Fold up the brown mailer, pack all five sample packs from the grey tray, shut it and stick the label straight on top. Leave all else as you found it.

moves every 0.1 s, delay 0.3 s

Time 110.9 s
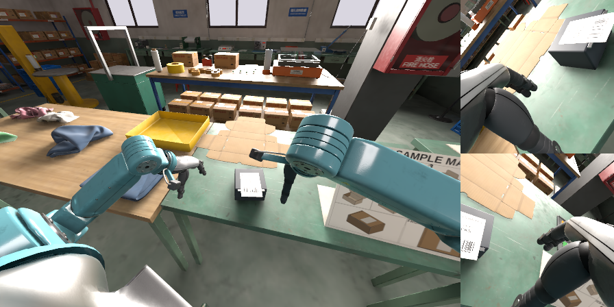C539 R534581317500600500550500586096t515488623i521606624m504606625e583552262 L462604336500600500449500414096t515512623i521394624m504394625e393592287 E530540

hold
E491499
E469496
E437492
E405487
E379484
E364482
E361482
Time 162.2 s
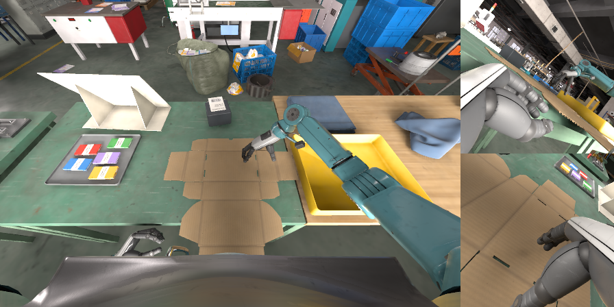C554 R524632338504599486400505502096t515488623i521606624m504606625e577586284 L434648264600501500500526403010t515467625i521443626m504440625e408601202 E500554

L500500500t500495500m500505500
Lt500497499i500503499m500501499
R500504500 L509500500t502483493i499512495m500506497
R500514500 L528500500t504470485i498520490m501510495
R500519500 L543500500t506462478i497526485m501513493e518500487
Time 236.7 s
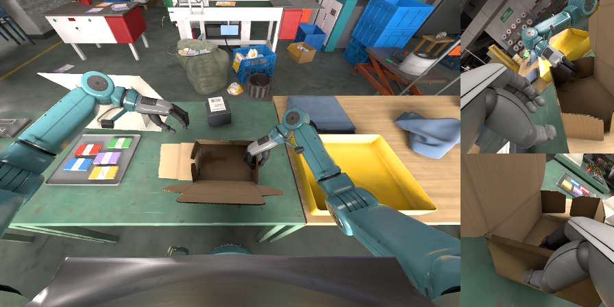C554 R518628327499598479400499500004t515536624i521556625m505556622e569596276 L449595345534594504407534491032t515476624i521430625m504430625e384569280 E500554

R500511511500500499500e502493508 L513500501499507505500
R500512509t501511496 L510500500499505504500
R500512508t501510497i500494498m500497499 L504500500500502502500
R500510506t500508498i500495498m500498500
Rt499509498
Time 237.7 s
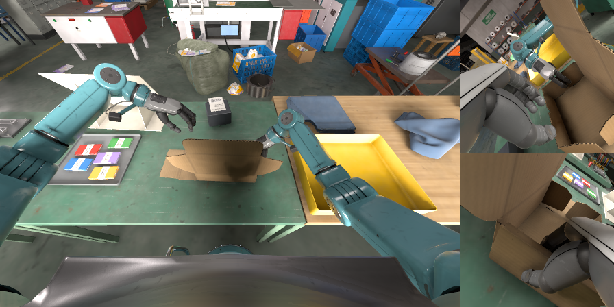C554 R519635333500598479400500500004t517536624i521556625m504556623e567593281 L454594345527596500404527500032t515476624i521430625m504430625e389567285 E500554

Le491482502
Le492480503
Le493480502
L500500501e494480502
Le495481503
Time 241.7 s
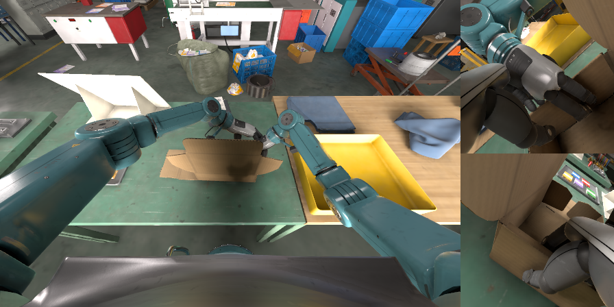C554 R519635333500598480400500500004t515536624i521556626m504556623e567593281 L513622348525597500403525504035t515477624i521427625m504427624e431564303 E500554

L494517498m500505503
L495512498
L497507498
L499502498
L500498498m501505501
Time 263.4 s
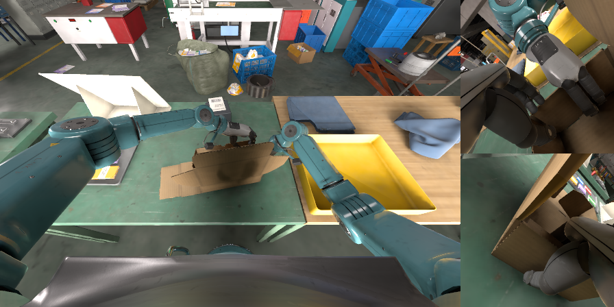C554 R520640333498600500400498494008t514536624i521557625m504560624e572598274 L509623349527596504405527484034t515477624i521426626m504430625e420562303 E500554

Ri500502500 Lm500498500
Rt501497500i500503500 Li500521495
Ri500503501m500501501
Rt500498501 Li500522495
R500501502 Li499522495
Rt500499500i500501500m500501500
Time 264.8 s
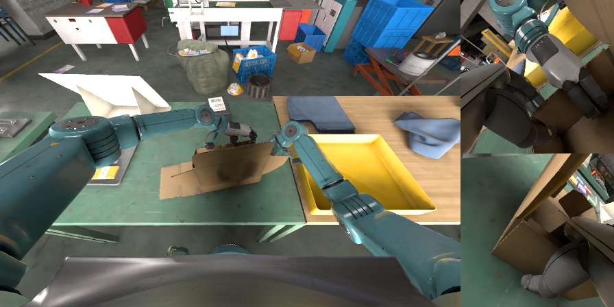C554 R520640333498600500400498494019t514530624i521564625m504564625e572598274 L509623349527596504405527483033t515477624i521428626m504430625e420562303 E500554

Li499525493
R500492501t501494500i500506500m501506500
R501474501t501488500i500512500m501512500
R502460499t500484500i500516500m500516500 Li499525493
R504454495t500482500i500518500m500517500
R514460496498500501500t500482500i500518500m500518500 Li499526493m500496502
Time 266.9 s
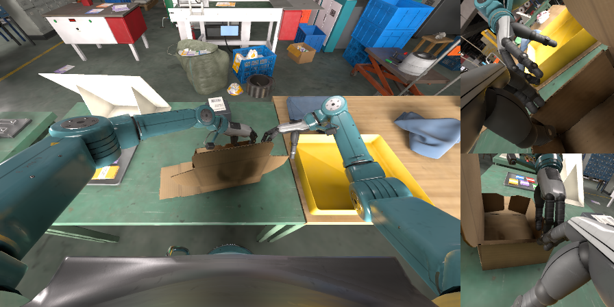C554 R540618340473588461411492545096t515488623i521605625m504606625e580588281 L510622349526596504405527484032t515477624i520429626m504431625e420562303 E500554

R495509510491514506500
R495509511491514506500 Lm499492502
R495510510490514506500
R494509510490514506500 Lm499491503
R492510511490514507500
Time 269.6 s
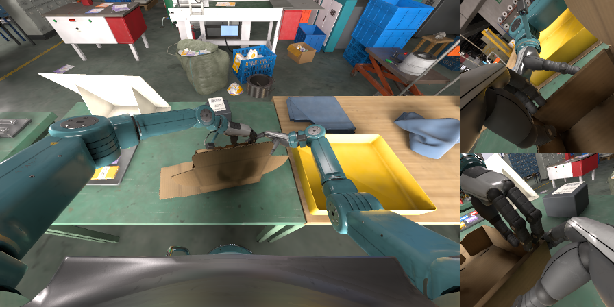C554 R521628345428553456448500586096t515488623i521609623m504606625e568597276 L510623349526596505405527483032t515477624i522429626m504430625e420562303 E500554

R510503515500500500500 Li499529490
R516502511500504500500i500495502
R518502500500508500500i500501500 Li498529490m499487504
R513502486500513500500i500504499
R505502477500517500500 Li496529489
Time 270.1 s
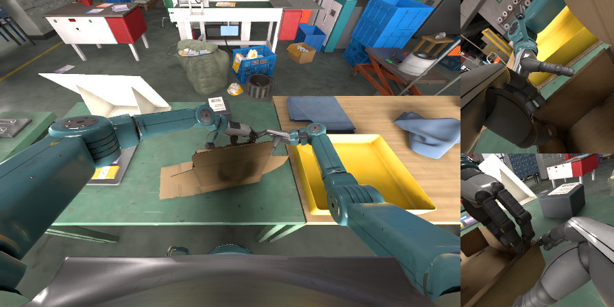C554 R524628349427553456449500586096t515488623i522602625m504606625e568594280 L509623349526596505405527483032t515477624i523429626m504430625e420562303 E500554

R501502474500519500500 Lm500487504
R501502474500519500500
R504502478500519501500 Lm501487504
R507502482500519501500e500510452
R508502484500519501500e500506456 Li497530489m502486504
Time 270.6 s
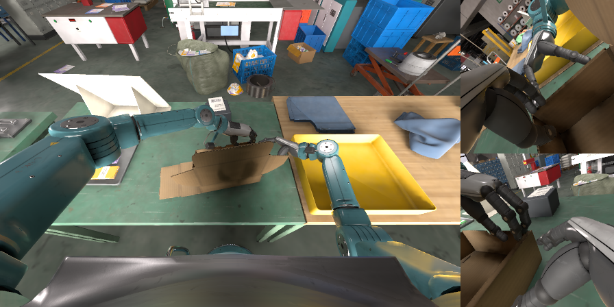C554 R528629339418554479475500597096t515488623i522604625m504606625e572605259 L509623349526596505405527483032t515477624i523429625m503430625e420562303 E500554

R508502485499518500500e498503458
R505501486499517500500e498500461
R500502488500515500500e498498466 Li502516495
R487500492501509501500e495499480 Li502482507m500508498
R477500497e495500495 Li501475509m499512497
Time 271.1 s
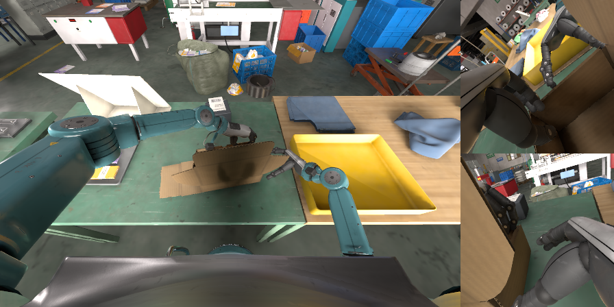C554 R532629330416554509510500599096t515488623i522604625m504606625e571610232 L507627348523597504404523484026t515477624i518449619m504421628e420562303 E500554

R481501505e500500506 Li502479506m499511497
R491501510e504500510
R497501510e502501511 Lm500502499
R498501509e499501509
Re499500506
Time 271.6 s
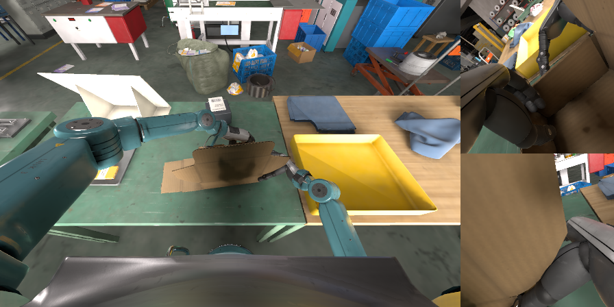C554 R525629329417553518521500598096t515488623i522604625m504606625e570610224 L507629348521598503404521484031t515476624i521432625m504428626e422563302 E500554

hold
Rt501500500
hold
R500501501
hold
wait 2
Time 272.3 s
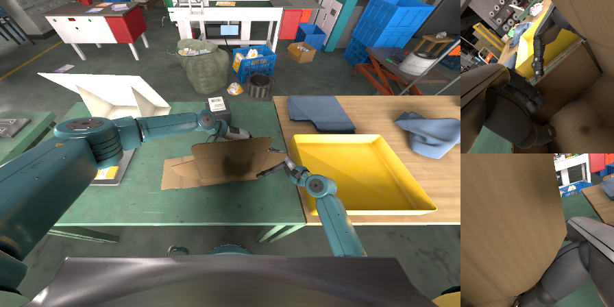C554 R524629332417553518521500598096t515488623i522604625m504606625e570611228 L507629348521598503404521484032t515476624i521430625m504430625e422563302 E500554

hold
Rt499500500
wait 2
R514500496t500507502i500498501m500498500 L497482500t500498500i500501500m500502500
R527499495t500513502i500492501m500492500 L493464499t500495500i500504500m500505500
R531496503500495498500t500516501i500489500m500488500 L484461497
R527494515499490497500t500512500i500489500m500488500 L474470495t500496500i500504500m500505500e470477498
R522491525499486497500t500509499i500490499m500488500 L462478495500501500500t500496500i500504500m500505500e464483492
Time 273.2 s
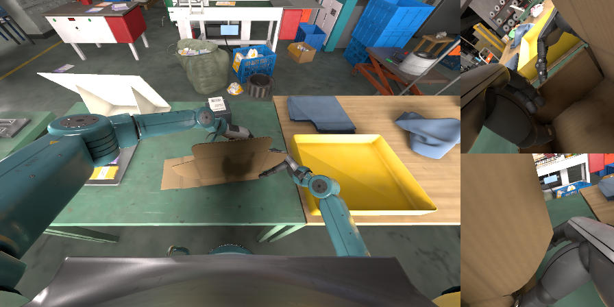C554 R528629331417553518521500598096t515490624i522603625m504605625e572610227 L507623348521598504404521484030t515476624i521431625m504431625e421561303 E500554

R517489527500483496500t500511500i500488500m500488500 L453484493499502500500t500496500i500504500m500505500e459491486
R512489522501483494500t500514500i500488500m500488500 L449487492499502500500t500496500i500504500m500505500e458495481
R507491515503484493500t500513500i500488500m500488500 L449488491t500496500i500504500m500505500e460496478
R502492507505484492500t500510500i500488500m500488500 L448492491500499497500t500496500i500504500m500505500e459500473
R498493502506485491500t500509500i500488500m500488500 L447498490501496494500t500496500i500505500m500505500e458505467
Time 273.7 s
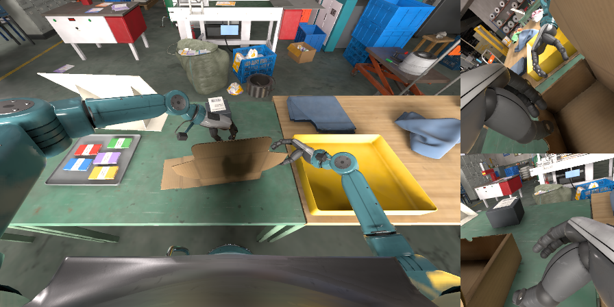C554 R540625340418558499498499600059t515510624i521584625m504586625e587604242 L488609344520598503403521485016t515469624i521437625m504439625e402550300 E500554

R496493500506485491500t500507500i500495500m500493500 L446503490501494492500t500496500i500505500m500505500e460509462
R496493500506485491500t500503500i500496500m500495500 L447503490502493492500t500496500i500505500m500505500
R496494499506485491500t500499500m500499500 L447504490502493492500t500496500i500505500m500504500
R496494499506485491500t501506498i499493498m500497499 L447505489502493491500t500496500i500505500
R497494499506485491500t500502500i500499500m500498500 L449511488502492490500t500495500
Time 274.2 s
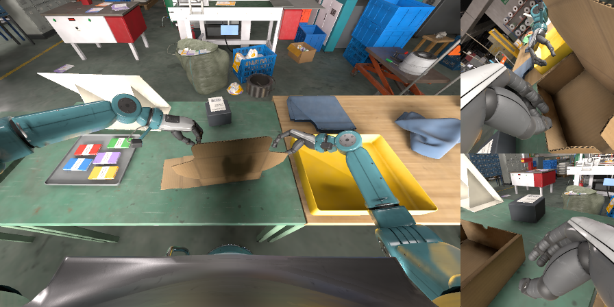C554 R541621342431571483468493595028t515525624i521568625m504570625e592598256 L460607339529595507407530480003t515463624i521444625m504446626e380551284 E500554

R496494499506485491500t501506499i500497499m500498499 L452518487503490490500t500491497i499507497m500503498
R496494499506485491500t501511497i500493498m500496499 L454524486504489490500t502477490i498516493m501508496
R496494499506485492500t500499500i500502500m500499500 L456527486505488490500t504466482i497523488m501511494
R497495499505487493500i500504501m500501501 L463525488505490491500t506464478i496526486m501512493
R497496499504489494500t499493502 L470521489504492492500i496524486
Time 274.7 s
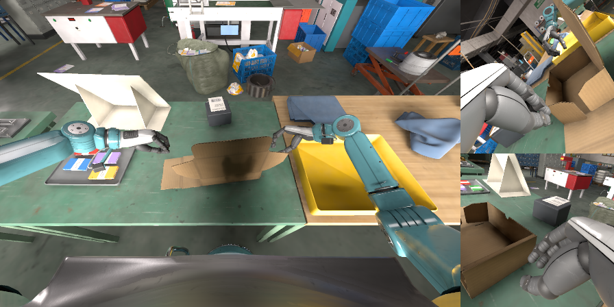C554 R540618341451583475442490581020t516530624i521564625m504566625e592593265 L433612333544588518418547467000t515458624i521449625m504450625e366556261 E500554

R497496500504490494500 L474520490503493493500t506469482i496523487m500510494
R495496499504489494500 L477531491503493495500t506473484i497521488m501509494e512535479
R491497498504486494500 L483543492502494496500t506473485i497521489m500509495e521544485
R488498497504483496500 L491534494501497497500t505469481i496524486m498510494e518533492
R485499496504482497500 L497514498t505471482i497524487
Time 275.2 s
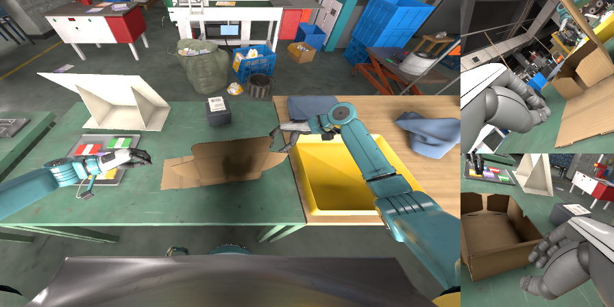C554 R539616341468591474424492564023t515528624i521566625m504566625e592589272 L415624328552579532433562459000t514453622i522450625m506452624e365565245 E500554

R484500496504482497500 L500502500t505476487i497519490m501508495
R484500496504482497500 Lt506469480i496524486m499511493
R483500496504482497500 Li496526485
R483500496504482497500 Lt506471482i496523487m500510494
R483500496504483497500 Lt506474485i497520489m502509495
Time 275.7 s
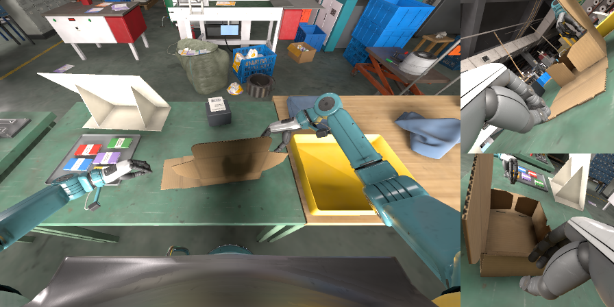C554 R532616339483595473407494536024t515527624i521566625m504567625e587586279 L411636326554576536436565458000t515452622i522450625m506452624e371578242 E500554

R484500496504483497500 Lt506475486i497519490m502508496
R486504496503484497500 Lt506477487i497518490m502507496
R488510497501486497500 Lt506478488i498517491
R492522498499491498500 Lt506477488
R497534500498497500500
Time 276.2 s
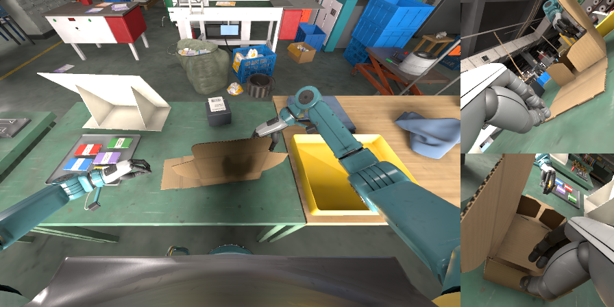C554 R524616337497597478400498504024t515527624i521566625m504567625e579583286 L411635326554577536436564458000t513451621i521452624m503452624e371578242 E500554

R500537500 Lt506478488i498517491
R500533500 Lt506479489
R500521500 Lt506478488
R500508500 Lt506477487i497518490
Li497518491
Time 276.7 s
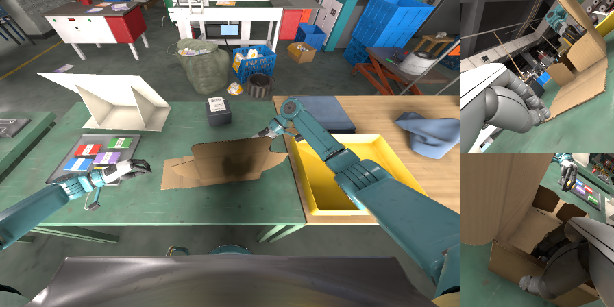C554 R521631336501597476400499493024t515527624i521566625m504567625e572584288 L411635326554577536436564458000t512451621i521452624m502452624e371578242 E500554

Lt506476487i497518491m503508496
Lt506477487
Lt506479488i497516491m502508496
Lt505475486i497519490m500510495
R500499499 Lt505473484i497520489m499510494
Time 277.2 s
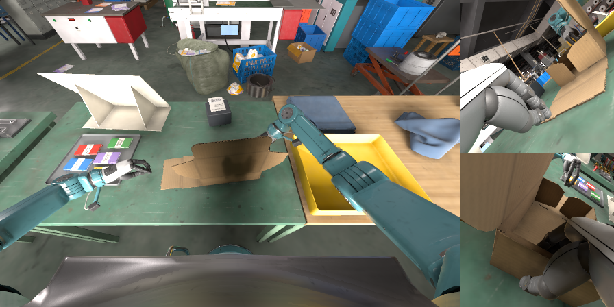C554 R521634336501597476400500493024t515527624i521566625m504567625e571585287 L411635326554577536436564458000t514451622i522453624m504451624e371578242 E500554

Lt506472483i496521488m499511494
Lt505471482
R501500499 Lt505474485i497519489m499510494
Lt505484492i498512494m502506497
R500500500
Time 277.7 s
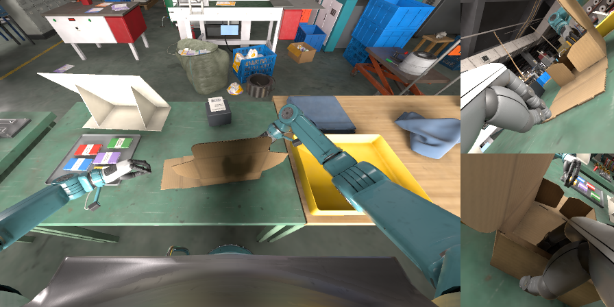C554 R521634336501597476400500493024t515527624i521566625m504567625e571585287 L411635326554576536436564458000t513450621i522454624m504452624e371578242 E500554

Lt506479488i498515491m502508495
Lt506478488i498516491m501509495
Lt507474484i498519489m501511494
Rt500505500i500497500m500495500 Lt507471482i497521488m501513493
Ri500496500 Lt506476486i497518490m503510495
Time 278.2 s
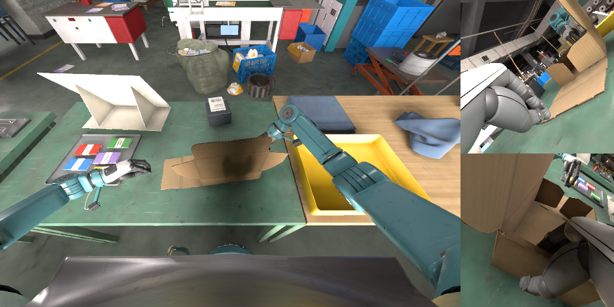C554 R521634335501597476400500493024t515527624i521566625m504567625e572585287 L411635326554576536436564458000t513450621i521454624m505450625e371578242 E500554

Rt500505500m500495500 Lt506479488i498516491m503509495
Rt500504500i500496500m500495500
Rt500504500i500496500m500495500 Lt505475484i497519489m500512493
Rt500504500i500496500m500495500 Lt506472482i497520488m499513493
Rt500504500i500496500m500500499
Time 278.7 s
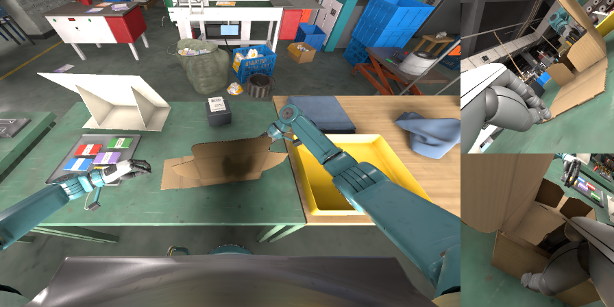C554 R521634336501597476400500493014t515532624i521562625m504561625e571585287 L411635326554576536436564458000t514449621i521455624m506450625e371578242 E500554

Rt500499500i500496500
Ri500495500 Lt506474483
Rt501512496i499494497m500494498 Lt506475484i497519489m501512494
Rt503529488i499485493m500490496
Rt505540479i498478488m501486494 Lt506476485i497518489
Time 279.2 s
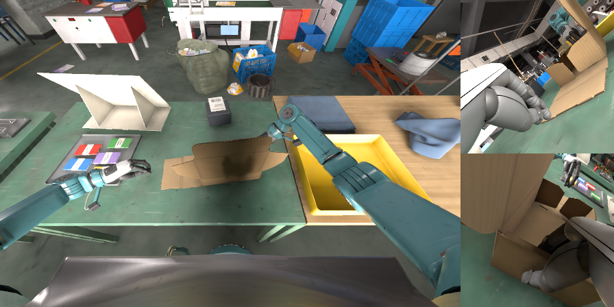C554 R521634336501597476400500493009t515534625i521557626m504559625e571585287 L411635326554577536436564458000t514448620i521455623m504451624e371578242 E500554

Ri499477488m501487494 Lt506478487i497517490m501511494
Ri498477488 Lm501510494
Lt506475484i497519489m501512493
R500499499501500500500 Lt506473482i497520488
R501497497506500500500 Lt506478486i497517490m502510494
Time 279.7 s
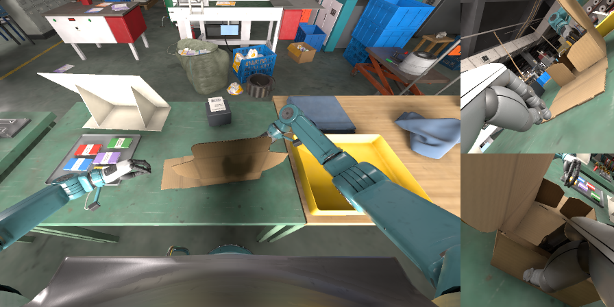C554 R521634336501597476400500493003t515538624i521555625m505557625e572585287 L411635326554576536436564458000t515448621i522455623m506451625e371578242 E500554

R501494494512500501500 Lt506481489i498515492m503508495
R501492493514500502500 L500500500t506480488i498515491m503509495
R501493492514500502500 Lt506479487i498516490m503510494
R501494492514500502500 Lt506476484i497519488m501513493
R501494492514500502500
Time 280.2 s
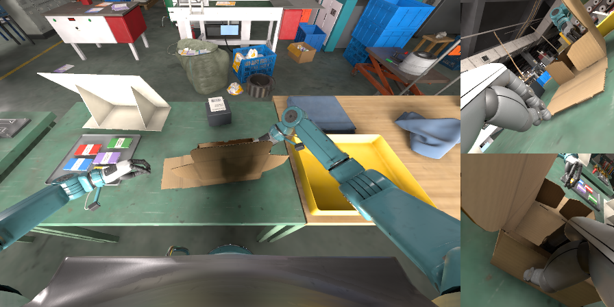C554 R521632334500599488400499493003t515538624i520556625m505557625e576588283 L411635326554576536436564458000t513446619i521456623m503451624e371578242 E500554

R501495492514500502500 Li498517490m503511494
R501496492513500502500t506536480m500486493 Lt506477485
R501497495508500502500 Lt506477485
hold
hold
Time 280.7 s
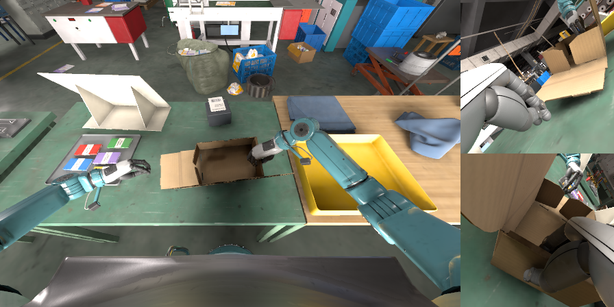C554 R522629331497599514400498493003t515538624i520556625m505557625e586592272 L411636326554576536436564458000t514445619i521457622m503451624e371578242 E500554

hold
L499500505492500500500t506478486e501500506
L499501509484500500500t505488493i499509495m501505496e503500513
L500502511481500501500t503507502i500494501m501496499e504501517
L500502511481500501500t502520505i501485503m501490500e505502519
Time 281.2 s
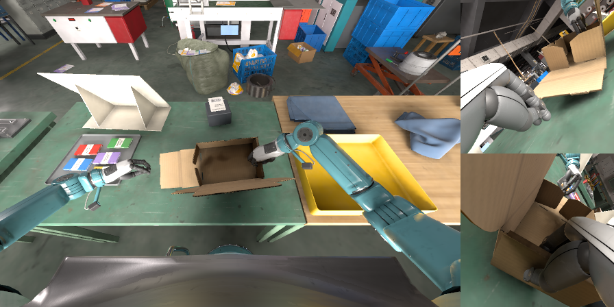C554 R522629330495598519400497493003t515538624i520555625m505557625e588593269 L411636326554577534436564457000t513445619i521457622m503451624e371578242 E500554

L499502511481500500500t502521506i501484503m501491501e506500522
R500500500 L499502511481500500500
L502502509481499498500i501486505
L503502507481498496500
L504502506481498495500
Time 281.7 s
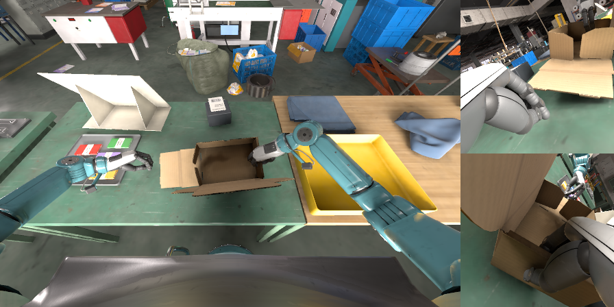C554 R522629330495598519400497493003t515538624i520556625m505557625e588593269 L411637331554584506436545438000t513444617i521455620m503447623e374579251 E500554

L504502506482498495500
L504503507482497496500
L505503506483498496500
L512502505488499497500
L520502505493499498500
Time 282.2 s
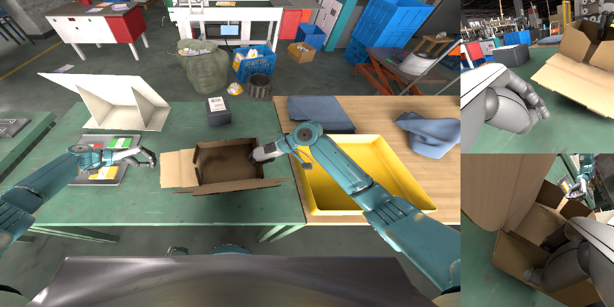C554 R522629330495598519400497493003t515538624i520556625m505557625e588593269 L413638334560577479441525423000t513444617i521455620m503446623e379579264 E500554

L525501504
R500500500499500500500m500485492 L526501504499500500500
R499502504494500499500 L517501502i501485506
R499504508489500498500 Li501482507
R499505509486500498500 L500500500i501479507
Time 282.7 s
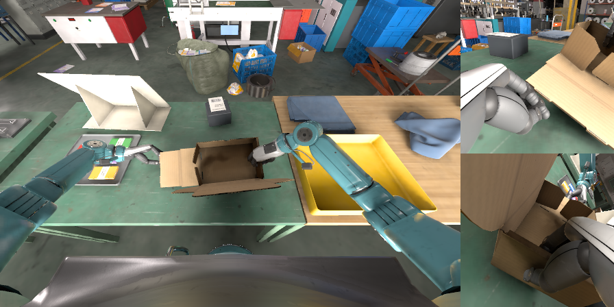C554 R522629330495598518400497493003t515538624i520556625m505557625e588593269 L422639336564570468443514419000t513444617i521455620m503446623e385580270 E500554

R498505508485500498500 Li501476507
R498506508486500498500 Li501475507
R499506508486501497500 Li500474506
R499507508486501497500 Li500472506
R499507507487501498500 Li499471506
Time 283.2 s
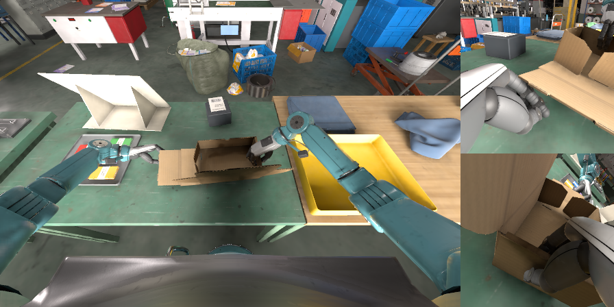C554 R521631333498600496400498493003t514538624i520555625m502556624e581590278 L425639336564570467443514419000t514444617i521451622m503446623e385581270 E500554

R499505504492501498500 Li499469506
Li499468505
Ri499479489m503486493 Li498467505
Li498467504
Li498482500
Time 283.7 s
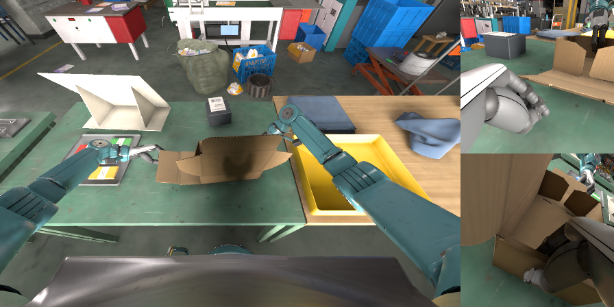C554 R521634336501597476400500493003t513537624i520554624m502556624e572585287 L425639336564570467443514419000t513444616i521448624m503445623e385581270 E500554

Li500498499
Ri497480490m501485492 Li501506499
Li501511500
Li501514499
Li501515499
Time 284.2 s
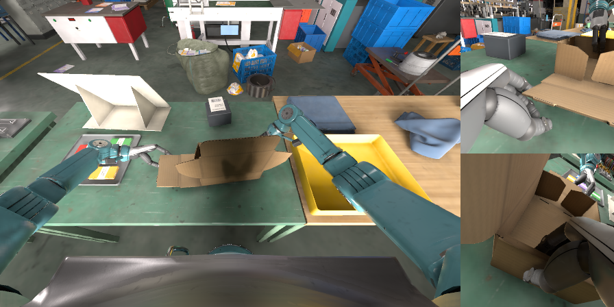C554 R521634336502597476400500494003t514537624i522554624m504557624e572585287 L425639336564570467443514419022t515465624i519417628m504441625e385581270 E500554

Li500514498
Li500512498
R501500500500500500500t504520492i499490495m502492496 Li500509498
Rt501500500i500499500m500499500 Li501506499
Rt500499500i500501500m500501500
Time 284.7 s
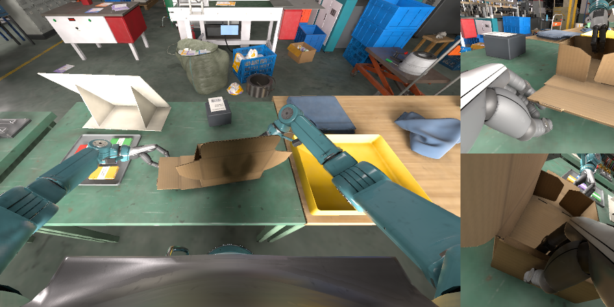C554 R521634336502597476400500493003t513537624i521554624m501557624e571585287 L425639336564570467443514419012t515466624i520437626m504441625e385581270 E500554

Rt500499500i500502500m499502500
Rt500499500i500502500m500502500 Li500499500
Ri500503500m500503500 Li500497501
Rt501492500i500509501m500509500
Rt502486499i500515500m501514500
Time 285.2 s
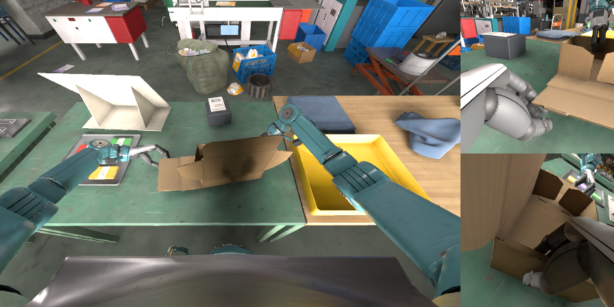C554 R521634336502597476400500493008t513534624i522556624m501559625e572585287 L425639336564570467443514419008t515466624i521444625m504441625e385581270 E500554

Rt502483500i500519501m502517501 Li500499500
Rt501483500i500519500m502517500
Rt501483500i500519500m502517500
Rt500487500m501512500
hold
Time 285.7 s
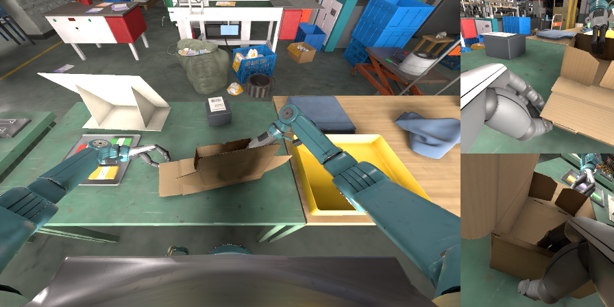C554 R521634336502597476400500493041t515519624i522574625m503576625e572585287 L425639336564570468443514419010t515466624i521441626m504441625e385581270 E500554

hold
Ri499501500
hold
hold
hold
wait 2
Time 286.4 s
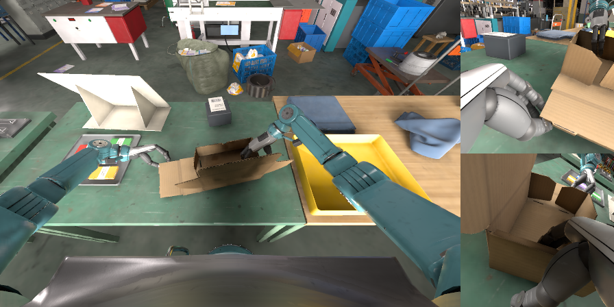C554 R521634336502597476400500493072t515503624i521590625m504590625e572585287 L425639336564570468443514419010t515466624i521441625m504441625e385581270 E500554

R497501502503498499500
R493503505509495496500
R493503505510495496500
hold
R500504500
R500510500
R500515500
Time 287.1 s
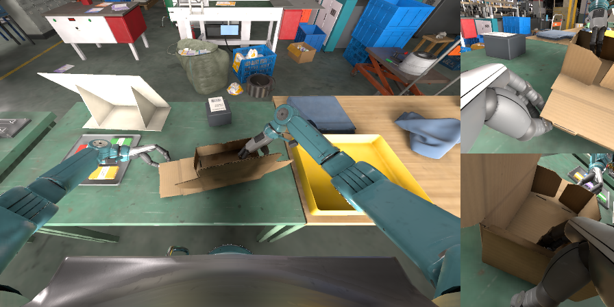C554 R519635338507599486401505488072t515503624i521590625m504590625e571585287 L425639336564570467443514419010t515466624i521441625m504441625e385581270 E500554

R500515500
R500512499500500499500
hold
R503508499500500498500m499503502
hold
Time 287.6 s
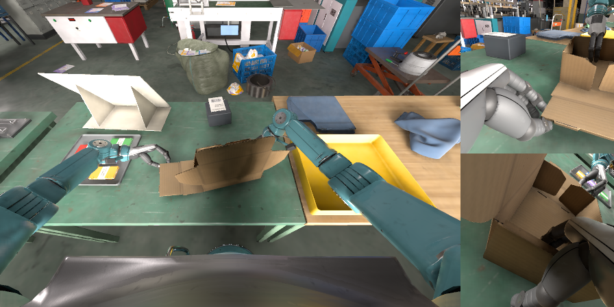C554 R519640338506599487401504488071t515503624i521590625m505589624e570586287 L425639337564570468443514419010t515466624i521441626m504441625e385581270 E500554

Rm499504502
Rm499504503 L500500500500496501500
L500500498499489503500e481495479
R502508499m499505503 L501500497499484504500
L501500497499483504500
